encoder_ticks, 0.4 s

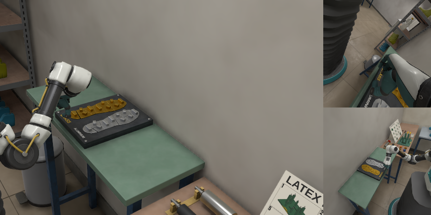R joints 15 32 121 80 -107 -48, 380 -214 102, 1 6 -100, 5 100 6, 27, tips 16 17 107, 16 76 108, 6 43 74, -10 40 66, -21 39 60. Torso joints 458. Base. Camera -339 -1183 829, 71 49 -50, 60 -80 7
2216,2413,3423,2956,833,1506,27,16,17,107,16,76,108,6,43,74,-10,40,66,-21,39,60,458,0,0,2048

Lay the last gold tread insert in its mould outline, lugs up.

2189,2455,3463,3031,832,1488,27,16,17,106,16,76,108,6,43,74,-10,40,66,-21,39,59,458,0,0,2048
